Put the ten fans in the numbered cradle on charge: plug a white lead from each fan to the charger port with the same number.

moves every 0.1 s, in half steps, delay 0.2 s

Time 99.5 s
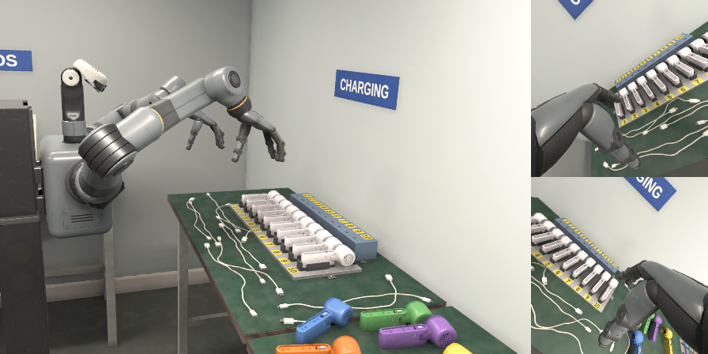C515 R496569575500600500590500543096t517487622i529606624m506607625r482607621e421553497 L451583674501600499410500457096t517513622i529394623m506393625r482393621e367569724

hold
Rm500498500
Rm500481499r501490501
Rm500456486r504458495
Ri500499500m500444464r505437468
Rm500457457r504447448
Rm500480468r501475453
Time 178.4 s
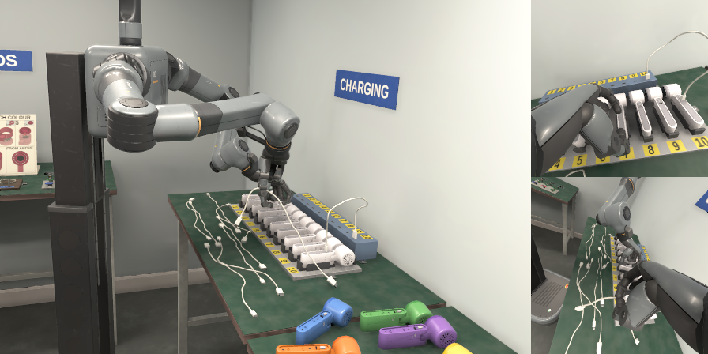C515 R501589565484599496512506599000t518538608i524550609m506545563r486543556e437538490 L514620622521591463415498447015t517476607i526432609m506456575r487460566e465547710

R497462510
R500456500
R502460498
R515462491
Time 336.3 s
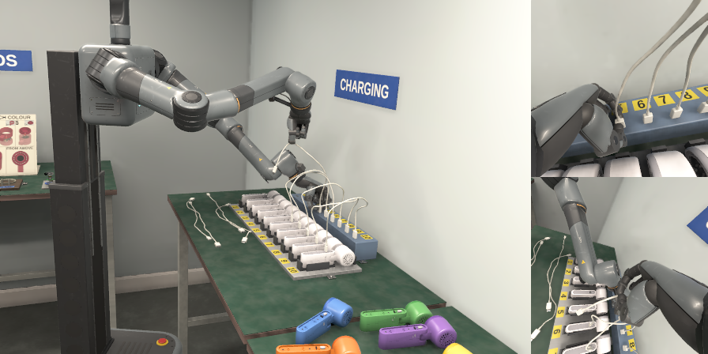C515 R525574648491600499522503598000t518546607i525558609m506545564r486542556e452541581 L555637671521591463414499448000t517466607i524448609m506455564r487458557e453562723

hold
hold
L498516500
L498510500e504496502
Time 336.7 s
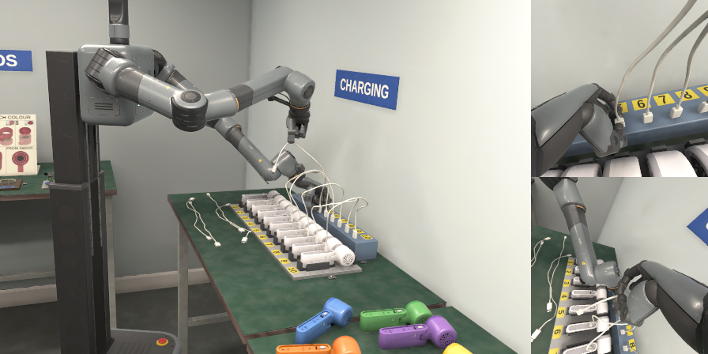C515 R524574648492600499522503598000t518546607i525558609m506545564r486542556e452542580 L555638671521590463414499449000t517466607i524447608m506455564r487458557e453562722

hold
L498510498
hold
hold
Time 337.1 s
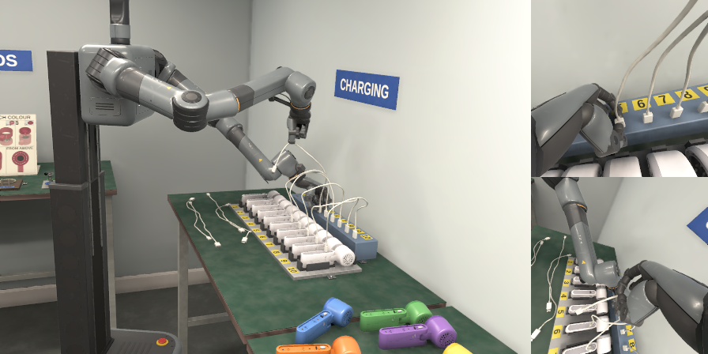C515 R525574648491600499522503598000t518546607i525558609m506545564r486542556e452541580 L555638671521591463414499448000t517466607i524448609m506455564r487458557e454561723

L500506498t502488495i499511493
L500500498t501496499i500504498
Lt500501500i500499500
L500498500t500502500
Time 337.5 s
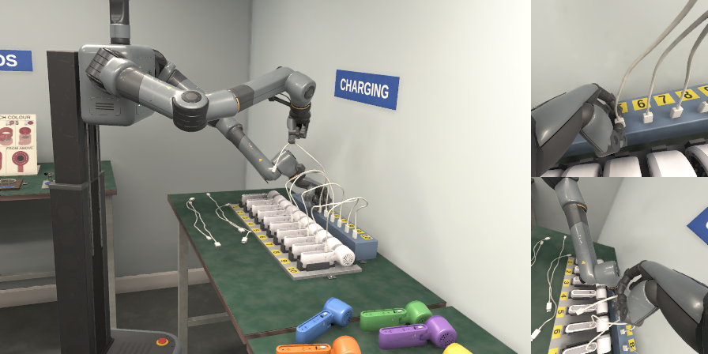C515 R525574648491600499522503597000t518546607i525558609m506545564r486542556e452541580 L555638671520591463414499448000t517466607i524448609m506455564r487458557e454561723

L495488514t500502500i500498500
L488476529t500503500i500497500
R498504504500496500500 L467462537500504500500t500505500i501493500m500500502r500501501
R497510508500492500500 L443454535500508500500t500510501i501486500m500501505r500501505
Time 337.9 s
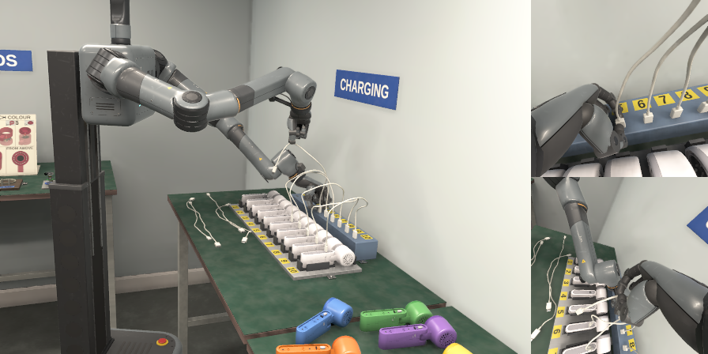C515 R525575648491600499522503597000t518546607i525558609m506545564r486542556e452541580 L554636673520591464414498448002t517468607i525446609m506455564r487458557e454560729

R497518512500486500500 L425454519498512500500t500508501m500500506e476482598
R495524514500482500500 L413460498498514500500t500503500m500500506r500501506e475482580
R495530514500480500500 L408464482496516502500m500500506r500501505e474486567
R495532514500478500500 L411468474494518505500r500501504e475488554
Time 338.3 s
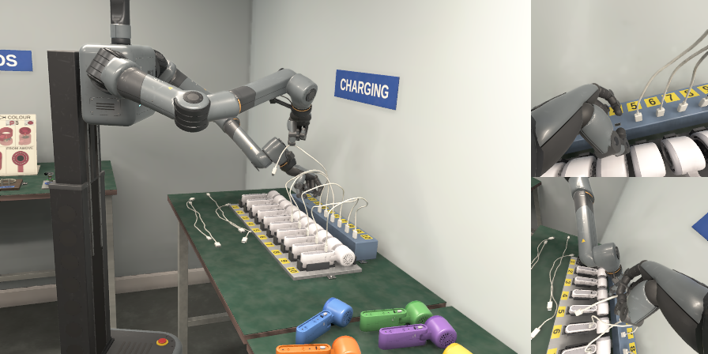C515 R525577650491600498514503599000t518546607i525558609m506545564r486542556e453542584 L541627678519591462411499454016t517477608i526433609m506456569r487459561e448557749

R495532514500478500500 L421474465487520507500r500500503e478490542
R497528514500478500500 L430482458481520510500m500500501e481494532
R497524512500482500500 L448492456477518510500m500500501e487498517
R497520510500486500500 L468498461477516512500
